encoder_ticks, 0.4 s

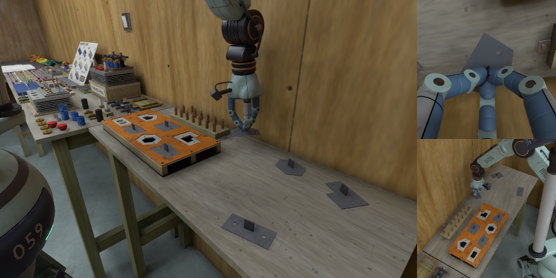R joints -35 42 90 -7 36 -51, 459 335 37, 8 6 -99, -2 100 6, 0, tips 0 -7 146, 5 5 146, -5 4 145. Torso joints 279. Base. Camera 343 -292 289, 2 91 -42, 100 -3 -2
1653,2526,3074,1971,2455,1462,0,0,-7,146,5,5,146,-5,4,145,279,0,0,2048

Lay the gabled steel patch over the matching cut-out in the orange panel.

1543,2468,3149,1938,2462,1760,41,0,21,124,-28,-16,112,27,-16,111,279,0,0,2048
